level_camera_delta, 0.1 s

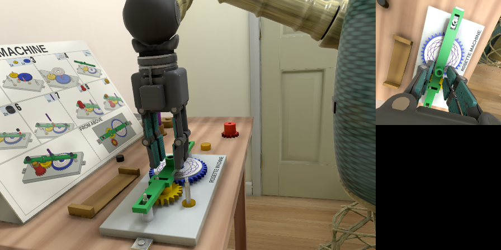R -50 196 482, 1 100 1, 96 -1 -27, 32. Camera 268, -2 29 96, 100 8 0

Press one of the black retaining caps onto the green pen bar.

R492474509500488500500
